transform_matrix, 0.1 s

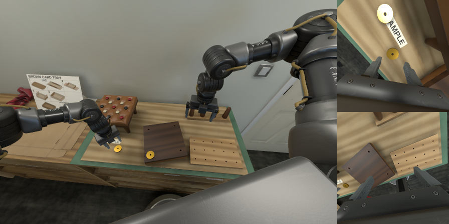R 439 -269 285, 0 0 -100, -48 -88 0, 110. L 524 204 95, 0 0 -100, 40 -92 0, 61. Base. Head -16 49. Camera 125 -21 744, 63 -18 -75, -27 -96 0
right matrix: 0.877 -0.480 0.003 0.439 -0.480 -0.877 0.002 -0.269 0.002 -0.003 -1.000 0.285; gripper: 0.110
left matrix: 0.917 0.398 0.003 0.524 0.398 -0.917 0.000 0.204 0.003 0.002 -1.000 0.095; gripper: 0.061
base: 0.000 0.000 0.000
head: -0.277 0.850

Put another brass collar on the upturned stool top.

right matrix: 0.877 -0.480 0.003 0.439 -0.480 -0.877 0.002 -0.270 0.002 -0.003 -1.000 0.285
left matrix: 0.918 0.398 0.003 0.524 0.398 -0.918 0.000 0.205 0.002 0.001 -1.000 0.082
